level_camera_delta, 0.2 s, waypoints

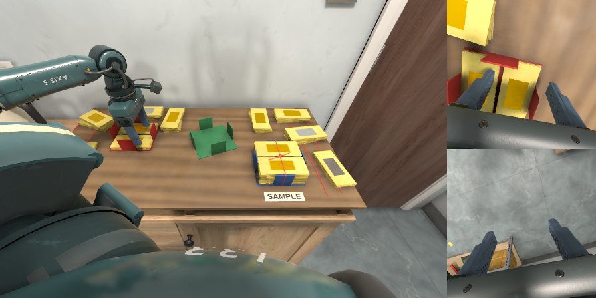R 455 242 -128, 1 100 1, 9 -1 100, 76. L -252 368 443, 5 100 1, 1 1 -100, 76. Base. Head 35 45. Camera 1281, 0 71 71, 100 0 0

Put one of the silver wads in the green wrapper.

R500500500 L476469494499499501502 B500500500
